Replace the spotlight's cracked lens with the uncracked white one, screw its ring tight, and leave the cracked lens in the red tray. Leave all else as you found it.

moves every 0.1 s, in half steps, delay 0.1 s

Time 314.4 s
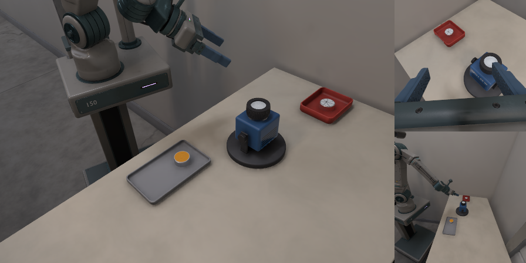C541 R509596429578562507509500400096e421506482

done
